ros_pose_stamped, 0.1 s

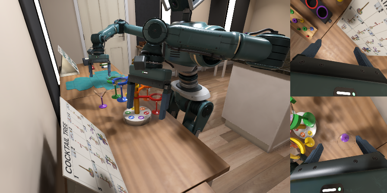R 482 -206 239, 12 23 -96, 88 -48 -1, 100. L 473 405 322, 23 14 -96, 50 -86 0, 100. Base. Camera 644 764 566, -38 -80 -46, -90 44 -2
right_pose: {position: {x: 0.4818, y: -0.2055, z: 0.2393}, orientation: {x: -0.852, y: -0.507, z: -0.112, w: 0.070}}
right_gripper: {position: 0.1002}
left_pose: {position: {x: 0.4735, y: 0.4048, z: 0.3217}, orientation: {x: -0.957, y: -0.259, z: -0.128, w: 0.036}}
left_gripper: {position: 0.0999}
base: {forward: 0.0000, left: 0.0000, turn_left: 0.000}

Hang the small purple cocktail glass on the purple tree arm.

right_pose: {position: {x: 0.4904, y: -0.2311, z: 0.1913}, orientation: {x: -0.855, y: -0.500, z: -0.117, w: 0.068}}
left_pose: {position: {x: 0.4738, y: 0.4051, z: 0.3215}, orientation: {x: -0.957, y: -0.259, z: -0.128, w: 0.037}}
base: {forward: 0.0000, left: -0.0001, turn_left: 0.000}
